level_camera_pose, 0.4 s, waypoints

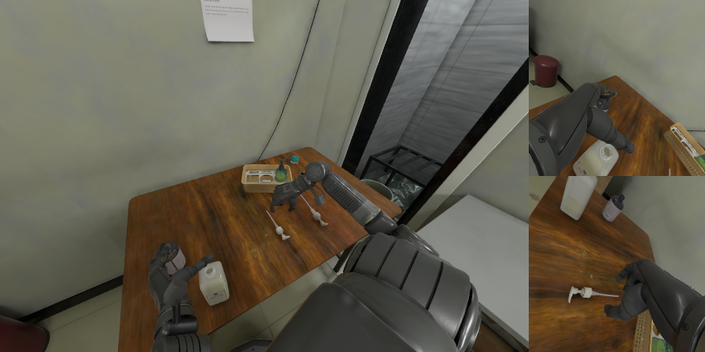R 76 547 462, -2 99 11, -100 -1 -8, 35, tips 15 12 124, 15 81 125, 6 43 75, -10 41 66, -22 39 60. L -189 437 222, 15 42 90, 99 0 -17, 96, tips 15 12 123, 22 -106 124, 4 -106 126, -13 -107 121, -28 -102 104. Base. Head -42 38. Camera 674, 1 63 78, 100 -1 0
R519637365498599511400499492035t500500500i500500500m500500500r500500500l500500500 L453609305515542590599500483096t500500500i500500500m500500500r500500500l500500500 B500500500 E500500

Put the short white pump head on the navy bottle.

R519647359487596526409500458035 L453609306515542589599500483096l499497498
